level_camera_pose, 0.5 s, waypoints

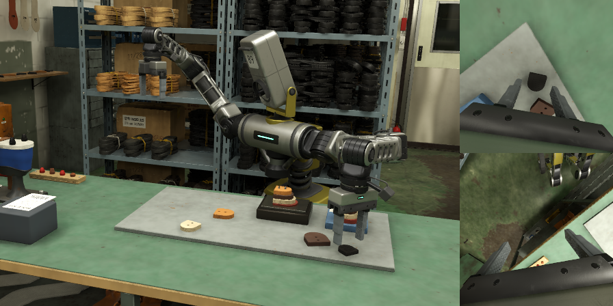R -276 227 1766, 0 100 0, 70 0 -72, 110. L 301 460 1065, 0 100 0, -88 0 -48, 58. Base. Camera 512, 1 24 97, 100 -4 0
R431557691500600500570500428110 L575615516500600500412500452058 B500500500

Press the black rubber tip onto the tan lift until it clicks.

L575617516500600500412500452058
